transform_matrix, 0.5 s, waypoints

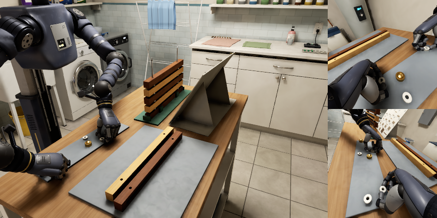R 319 -505 5, -22 33 -92, 83 55 0, 7, tips 18 30 107, 18 60 108, 6 43 74, -10 40 66, -22 39 60. L 403 -315 5, -23 -32 -92, -80 60 0, 7, tips 17 -30 106, 18 -60 108, 7 -43 74, -10 -40 66, -21 -40 59. Base. Camera 785 -1032 550, -15 88 -46, 99 17 -1
right matrix: -0.510 0.832 -0.216 0.319 0.765 0.554 0.329 -0.505 0.393 0.003 -0.919 0.005; gripper: 0.007; thumb: 0.018 0.030 0.107; index: 0.018 0.060 0.108; middle: 0.006 0.043 0.074; ring: -0.010 0.040 0.066; little: -0.022 0.039 0.060
left matrix: -0.552 -0.800 -0.233 0.403 -0.734 0.599 -0.318 -0.315 0.394 -0.005 -0.919 0.005; gripper: 0.007; thumb: 0.017 -0.030 0.106; index: 0.018 -0.060 0.108; middle: 0.007 -0.043 0.074; ring: -0.010 -0.040 0.066; little: -0.021 -0.040 0.059
base: 0.000 0.000 0.000

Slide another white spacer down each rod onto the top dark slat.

right matrix: -0.502 0.838 -0.215 0.322 0.772 0.546 0.324 -0.501 0.389 -0.003 -0.921 0.036; gripper: 0.000; thumb: 0.018 0.038 0.103; index: 0.020 0.052 0.104; middle: 0.006 0.044 0.068; ring: -0.010 0.040 0.060; little: -0.021 0.040 0.055
left matrix: -0.552 -0.800 -0.233 0.404 -0.735 0.599 -0.318 -0.306 0.394 -0.004 -0.919 0.045; gripper: 0.000; thumb: 0.018 -0.038 0.103; index: 0.019 -0.051 0.104; middle: 0.007 -0.043 0.068; ring: -0.010 -0.040 0.060; little: -0.021 -0.041 0.055
